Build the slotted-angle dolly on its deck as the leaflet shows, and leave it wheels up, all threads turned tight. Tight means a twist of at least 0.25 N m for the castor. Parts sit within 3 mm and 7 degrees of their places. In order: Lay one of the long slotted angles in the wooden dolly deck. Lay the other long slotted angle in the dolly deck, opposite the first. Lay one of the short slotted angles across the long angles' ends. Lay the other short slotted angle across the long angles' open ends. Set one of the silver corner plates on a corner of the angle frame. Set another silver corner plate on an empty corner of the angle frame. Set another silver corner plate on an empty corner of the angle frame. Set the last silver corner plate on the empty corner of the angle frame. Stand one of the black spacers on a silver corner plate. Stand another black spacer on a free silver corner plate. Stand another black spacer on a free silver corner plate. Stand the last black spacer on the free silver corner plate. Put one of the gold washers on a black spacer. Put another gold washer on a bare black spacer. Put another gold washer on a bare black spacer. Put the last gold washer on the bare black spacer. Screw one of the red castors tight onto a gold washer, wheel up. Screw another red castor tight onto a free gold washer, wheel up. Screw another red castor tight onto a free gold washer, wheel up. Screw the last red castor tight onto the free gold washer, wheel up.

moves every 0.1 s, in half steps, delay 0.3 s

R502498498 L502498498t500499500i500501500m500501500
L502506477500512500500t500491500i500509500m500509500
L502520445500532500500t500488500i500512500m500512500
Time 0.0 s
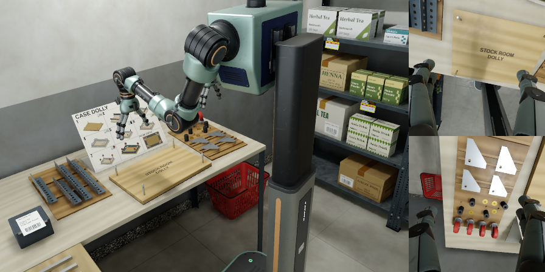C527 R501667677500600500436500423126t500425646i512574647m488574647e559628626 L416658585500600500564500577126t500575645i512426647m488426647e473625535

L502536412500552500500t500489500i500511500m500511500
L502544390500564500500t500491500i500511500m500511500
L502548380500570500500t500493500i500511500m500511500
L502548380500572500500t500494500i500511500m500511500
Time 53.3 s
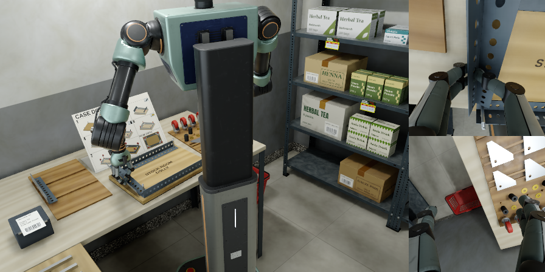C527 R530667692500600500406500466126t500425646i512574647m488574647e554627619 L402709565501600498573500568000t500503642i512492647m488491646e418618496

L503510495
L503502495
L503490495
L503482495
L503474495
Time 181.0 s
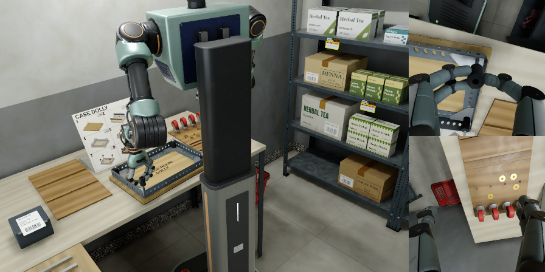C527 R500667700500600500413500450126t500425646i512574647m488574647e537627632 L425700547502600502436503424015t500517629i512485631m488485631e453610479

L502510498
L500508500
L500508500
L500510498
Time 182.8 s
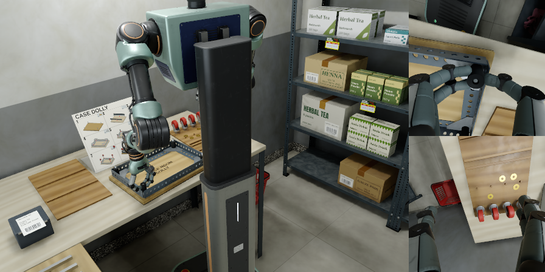C527 R500667700500600500413500450126t500425646i512574647m488574647e537627632 L425707547502600502436503424015t500517629i512485631m488485631e454613482

Lt500508500i500492500m500492500
Lt500506501
Lt500504500
hold
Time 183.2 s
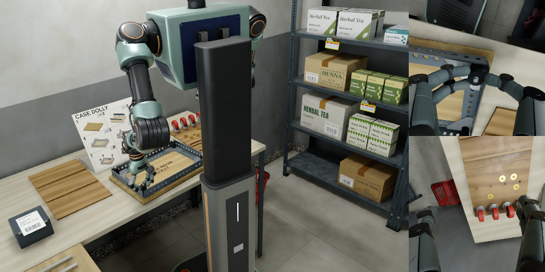C527 R500667700500600500413500450126t500425646i512574647m488574647e537627632 L425707547502600502436503424020t500519629i512482631m488482631e454613482

hold
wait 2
L493490507
L478476522
L455470545500502500500
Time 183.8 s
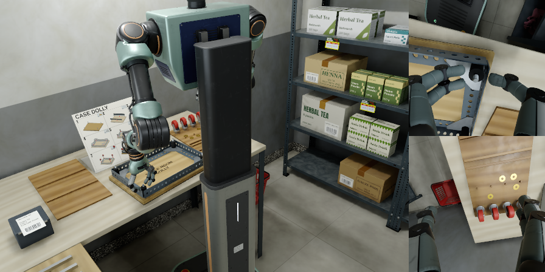C527 R500667700500600500413500450126t500425646i512574647m488574647e537627632 L425707547502600502436503424033t500525630i512475631m488476631e454613482

L435476567500504500500
L420484582498504500500
L414486587498504500500
L420486584500506502500
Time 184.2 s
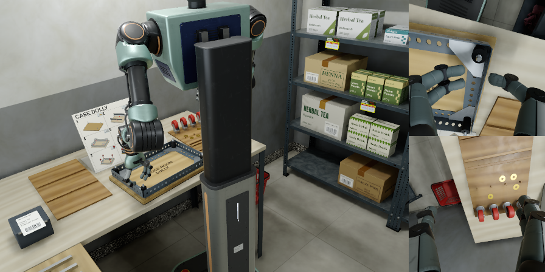C527 R500667699500600500413500450126t500425646i512574647m488574647e537627632 L417702556502600502434503425033t500525630i512475631m488476631e445618486

L425486579500506502500
L440488562
L457490544
L472494525500502502500
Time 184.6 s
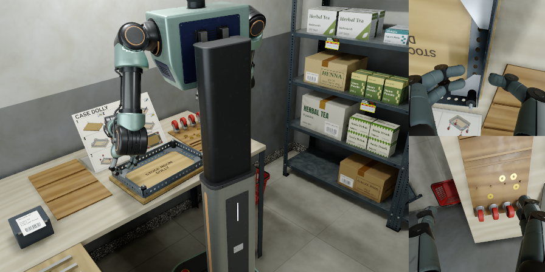C527 R500667700500600500413500450126t500425646i512574647m488574647e537627632 L401700572502600502432502427033t500525630i512475631m488476631e434626497

L490496510
hold
hold
hold
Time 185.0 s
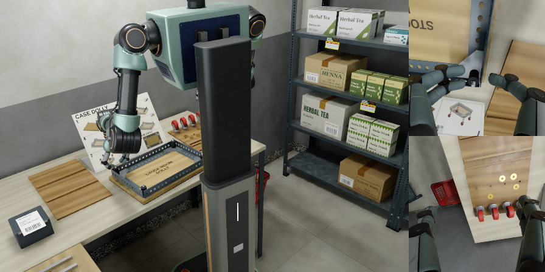C527 R500667700500600500413500450126t500425646i512574647m488574647e537628632 L392699580501600501431502428033t500525630i512475631m488476631e426630508

hold
B500499499
B499494493
B498483482
B495470468
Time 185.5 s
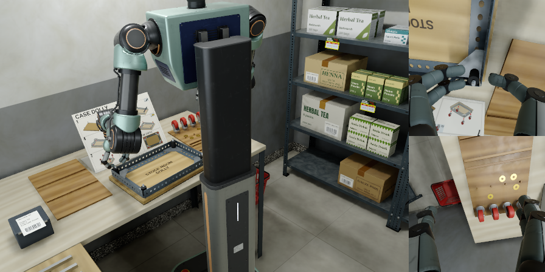C527 R500667700500600500413500450126t500425646i512574647m488574647e537628632 L393699580501600501431502428033t500525630i512475631m488476631e426630508

B493458455
B491449445
B490441436
L504498497 B488437431
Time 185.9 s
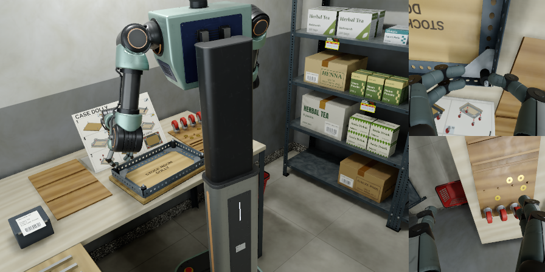C527 R516667702501600500410501456126t500425646i512574647m488574647e555628632 L401699590502600501426502432033t500525630i512475631m488476631e434630518

B487436429
B487437430
B488439433
B490444438
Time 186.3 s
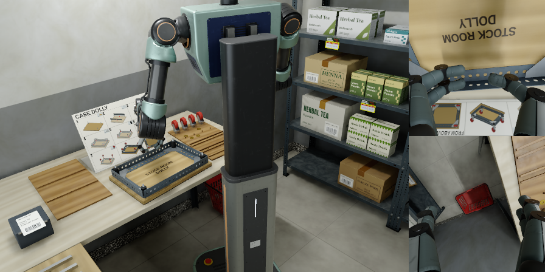C527 R564668704500600500404500471126t500425646i512574647m488574647e585628629 L432699613501600501416502446033t500525630i512475631m488476631e448630535

B491451446
B493459454
B495471468
B498483480
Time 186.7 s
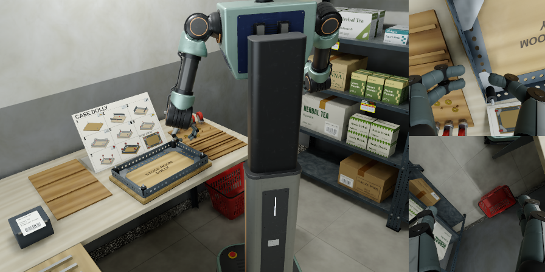C527 R619668695500600500400499491126t500425646i512574647m488574647e623628618 L471699632501600501407501463033t500525630i512475631m488476631e471630552

hold
hold
hold
hold
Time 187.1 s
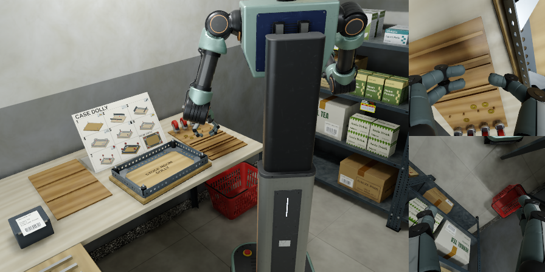C527 R647668686499600500400499502126t500425646i512574647m488574647e643628610 L494698639501600501404501473033t500525630i512475631m488476631e484630560

hold
hold
hold
hold
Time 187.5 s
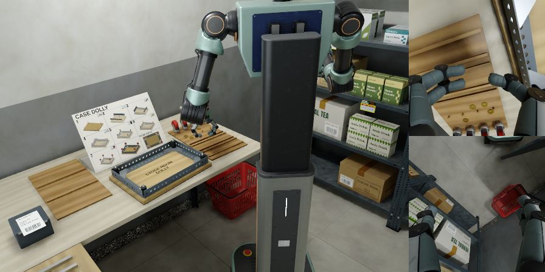C527 R644667687500600500400500501126t500425646i512574647m488574647e642628610 L491699639502600500404502473033t500525630i512475631m488476631e484630560

hold
L489508528
L481518561500502500500
L474524588
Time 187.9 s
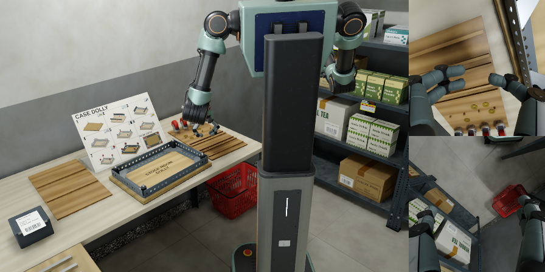C527 R646667687500600500400500501126t500425646i512574647m488574647e643628610 L492699639501600501404501473033t500525630i512475631m488476631e484630560

L468528603500502502500
L465530608500504502500
L465530608
L468528600500502502500
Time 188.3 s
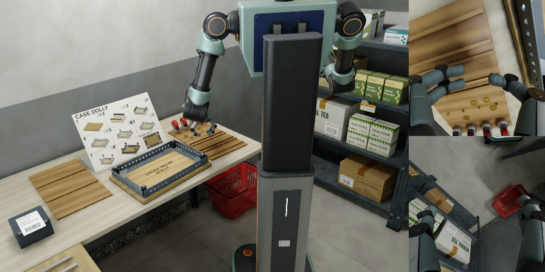C527 R645667687500600500400500501126t500425646i512574647m488574647e643628610 L488702650502600500403502474033t500525630i512475631m488476631e485632571

L471526587500502502500
L480526559
L491524528
L498516509
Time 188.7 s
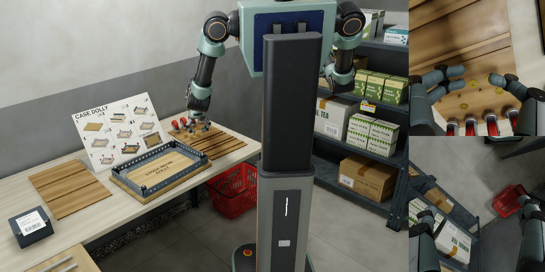C527 R645667687500600500400500501126t500425646i512574647m488574647e643628610 L481709673501600500403501476033t500525630i512475631m488476631e488631596

hold
hold
hold
L505514505500502500500
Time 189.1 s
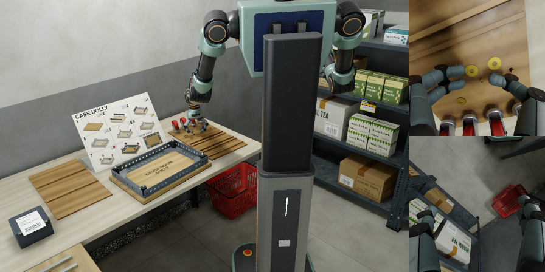C527 R645667687500600500400500501126t500425646i512574647m488574647e643628609 L478714682500600500403500477033t500525630i512475631m488476631e489628608

L508528511
L508532509
L502524502
L500512498
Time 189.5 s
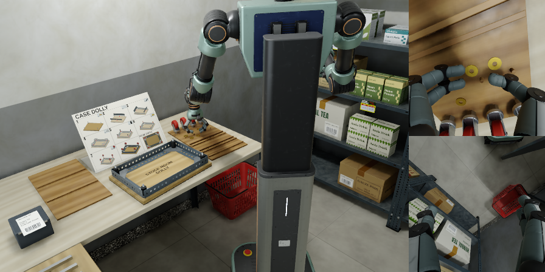C527 R645667687500600500400500501126t500425646i512574647m488574647e643628610 L479715682500600500403500477033t500525630i512475631m488476631e490628609

hold
L499502496
hold
Lt500495500i500504500m500504500
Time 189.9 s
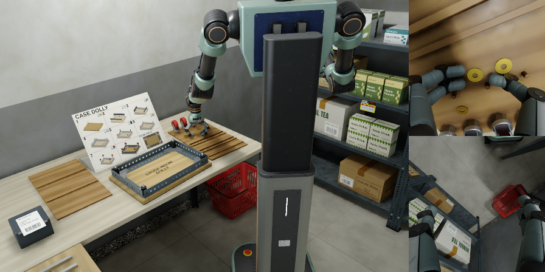C527 R646667687500600500400500501126t500425646i512574647m488574647e643628610 L480721684500600500403500478032t500525630i512476631m488476631e492626614

Lt500494500i500505500m500505500
R500498498
Li500505500m500505500
Li500505500m500505500
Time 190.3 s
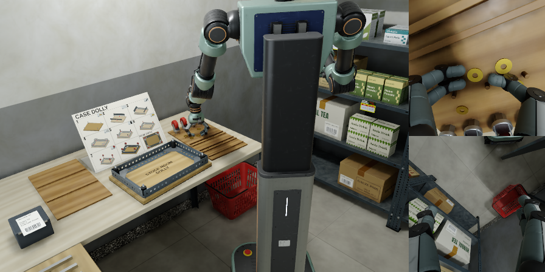C527 R646667687500600500400500501126t500425646i512574647m488574647e643628610 L480721684500600500403500478029t500523629i512477630m488477630e492626614

Lt500499500
Lt500498500i500505500m500504500
Lt500497500i500504500m500504500
Lt500497501i500504501m500504501
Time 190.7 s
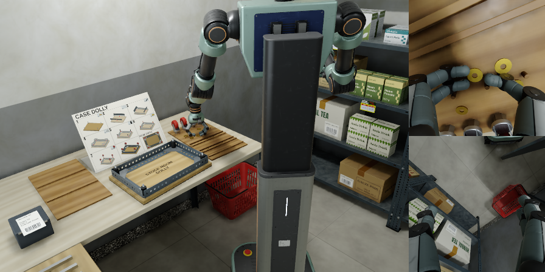C527 R645667687500600500400500501126t500425646i512574647m488574647e643628610 L479721684500600500403500478020t500519629i512483630m488483630e492626614

Lt500501500i500500501m500499500
Lt500499499i500501499m500501499
Lt500498498i500502498m500502498
L499496496
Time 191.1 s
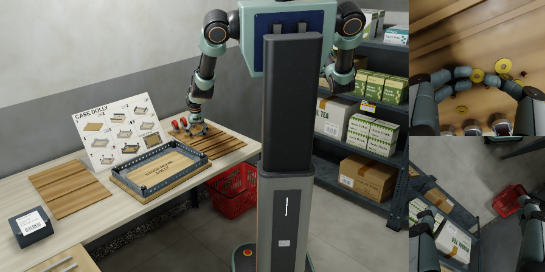C527 R646667687500600500400500501126t500425646i512574647m488574647e643628610 L480721684500600500403500478015t500518630i512486631m488486631e492626614

L497476494t500497499
L488454490502498500500m500502500
L458456471500492500500
L427470448500484500500
